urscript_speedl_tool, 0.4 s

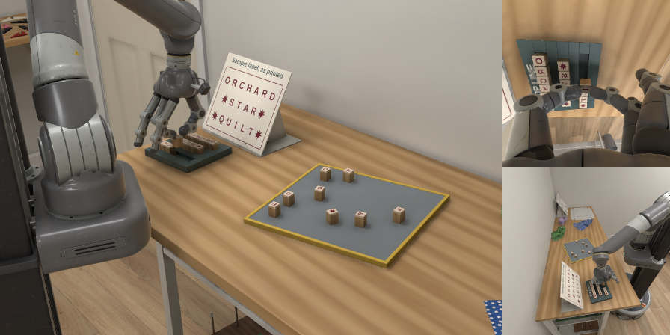R -220 677 1599, -11 99 -11, -70 -16 -70, 11, tips 0 -20 158, 30 94 176, 0 15 160, -30 95 176. Base. Camera 748, -2 44 90, 100 5 0

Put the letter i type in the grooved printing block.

speedl(in_tool([-0.016, -0.003, 0.018, -0.04, 0.01, 0.00]), a=5)
rq_move(255)
set_thumb([0.000, 0.000, 0.000])
set_index([0.000, 0.000, 0.000])
set_middle([0.000, 0.000, 0.000])
set_ring([0.000, 0.000, 0.000])
set_base([0.000, 0.000, 0.000])
